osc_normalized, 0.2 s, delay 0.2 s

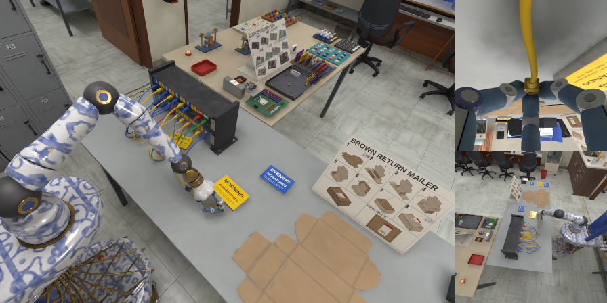R 526 -311 47, 18 -62 -76, 93 -13 33, 6, tips 0 -14 145, 11 8 145, -5 2 145. Base. Camera 166 -582 944, 52 38 -77, 67 -74 8

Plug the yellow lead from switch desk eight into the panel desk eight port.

[-0.001, 0.001, 0.002, 0.000, 0.000, 0.000, 1.00, 0.000, 0.000, 0.000, 0.000, 0.000, 0.000, 0.000, 0.000, 0.000, 0.000, 0.000, 0.000]
